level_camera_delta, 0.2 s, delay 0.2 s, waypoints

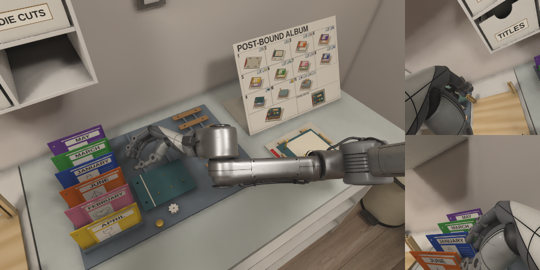R -174 565 432, -76 53 -37, -49 -11 86, 23, tips 15 31 134, 25 70 135, 6 71 135, -11 71 131. L -396 307 126, 0 100 0, 81 0 -59, 104, tips 9 10 133, 25 -112 135, 7 -113 135, -11 -113 131. Base. Camera 1473, 0 74 67, 100 0 0

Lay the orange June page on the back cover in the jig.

R496503499500500500501t500500500i500500501m500500501 L501500501500500500500 B500500500
